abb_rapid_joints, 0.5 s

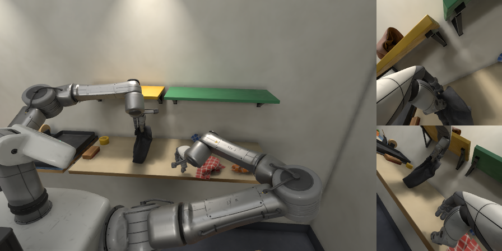R joints 46 106 -39 131 -104 35 -143, 502 -294 68, 29 11 -95, 89 35 31, 38, tips 14 24 134, 25 78 136, 6 78 135, -11 79 131. L joints 118 29 -80 80 -110 93 -90, 640 -80 190, 21 6 -98, -94 -28 -22, 8, tips 16 -36 135, 26 -60 136, 7 -61 136, -11 -54 131. Torso joints 501. Base. Camera -238 -360 622, 91 4 -42, 5 -100 2
T_ROB_R: MoveAbsJ [46.4,105.7,-39.1,130.6,-103.5,35.3,-142.9], vmax, fine, tool0;
T_ROB_R: g_MoveTo 37.9;
T_ROB_R: Set_thumb [14.1,23.6,134.2];
T_ROB_R: Set_index [25.0,77.6,135.7];
T_ROB_R: Set_middle [6.1,77.7,135.0];
T_ROB_R: Set_ring [-11.3,78.5,131.3];
T_ROB_L: MoveAbsJ [118.0,29.0,-79.8,80.4,-109.7,93.4,-89.9], vmax, fine, tool0;
T_ROB_L: g_MoveTo 8.3;
T_ROB_L: Set_thumb [16.1,-36.3,135.3];
T_ROB_L: Set_index [25.7,-60.2,136.2];
T_ROB_L: Set_middle [6.9,-61.5,136.0];
T_ROB_L: Set_ring [-11.5,-53.5,131.0];
Set_torso [501.0];
Set_base [0.0,0.0,0.0];

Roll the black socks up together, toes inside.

T_ROB_R: g_MoveTo 37.8;
T_ROB_R: Set_thumb [14.5,24.3,134.5];
T_ROB_R: Set_index [25.2,77.9,135.4];
T_ROB_R: Set_middle [6.1,78.1,135.0];
T_ROB_L: MoveAbsJ [116.4,33.4,-81.4,85.9,-117.9,84.2,-93.2], vmax, fine, tool0;
T_ROB_L: g_MoveTo 0.0;
T_ROB_L: Set_thumb [17.1,-41.2,134.3];
T_ROB_L: Set_index [24.2,-56.4,134.7];
T_ROB_L: Set_middle [6.7,-60.0,134.5];
T_ROB_L: Set_ring [-11.5,-53.3,130.8];
Set_base [-0.2,0.0,0.0];
